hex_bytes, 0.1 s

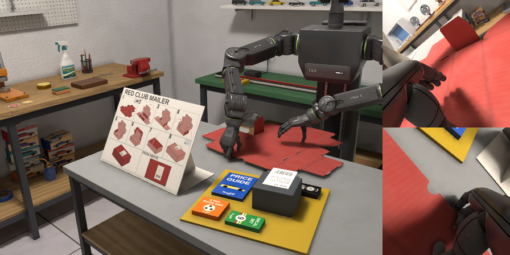R 146 638 1360, 21 94 27, -57 34 -75, 26, tips 13 13 91, 13 66 92, 5 36 62, -8 34 56, -18 32 50. L 390 617 1461, -21 97 7, 93 22 -30, 81, tips 15 7 103, 18 -89 104, 4 -90 105, -10 -90 102, -24 -88 86. Base. Camera 645, -1 36 93, 100 4 0

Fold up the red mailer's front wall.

800800800800800800AF58008008008008008008008008008008008008008008007B17EB7FD7CD80B881000803814802800800800800800800800800800800800800800800800
